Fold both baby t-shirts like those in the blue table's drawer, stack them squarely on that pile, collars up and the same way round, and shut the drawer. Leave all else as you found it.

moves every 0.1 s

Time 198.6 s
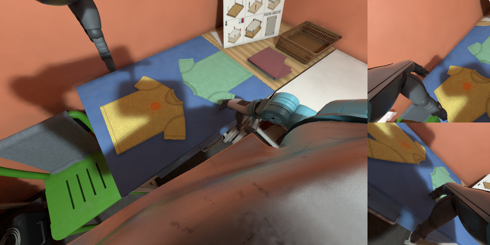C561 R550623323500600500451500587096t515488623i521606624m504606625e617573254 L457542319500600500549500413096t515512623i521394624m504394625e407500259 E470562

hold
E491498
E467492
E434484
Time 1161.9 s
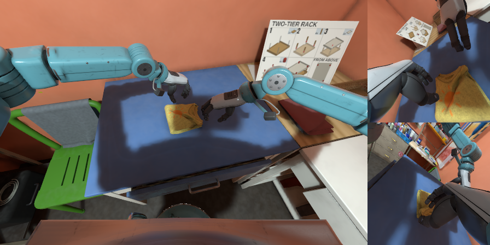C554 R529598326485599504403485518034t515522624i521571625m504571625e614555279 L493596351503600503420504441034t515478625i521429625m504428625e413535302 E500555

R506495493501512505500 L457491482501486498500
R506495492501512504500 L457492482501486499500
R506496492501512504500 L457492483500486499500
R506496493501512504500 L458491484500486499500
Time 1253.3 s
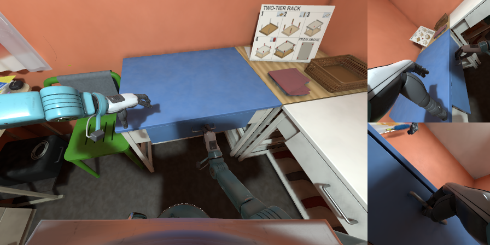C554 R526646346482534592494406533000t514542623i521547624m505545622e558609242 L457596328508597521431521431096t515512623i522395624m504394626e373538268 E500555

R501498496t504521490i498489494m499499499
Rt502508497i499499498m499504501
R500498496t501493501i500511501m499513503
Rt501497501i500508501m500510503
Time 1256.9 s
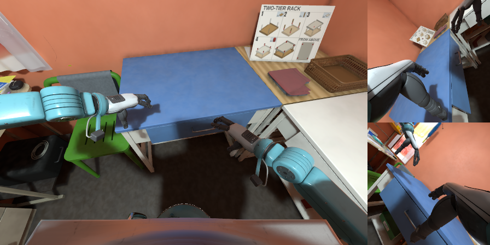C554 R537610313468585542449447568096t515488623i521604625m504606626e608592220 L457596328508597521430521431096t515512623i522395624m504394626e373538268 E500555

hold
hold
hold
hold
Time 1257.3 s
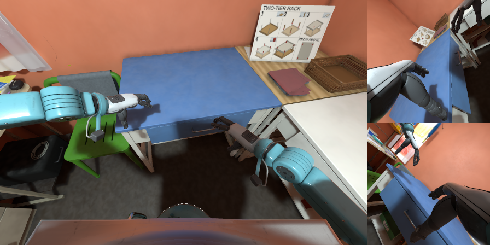C554 R537610313468585542449447568096t515488623i521604625m504606626e608592220 L457596329508597521431521431096t515512623i522395624m504394626e373538268 E500555

done
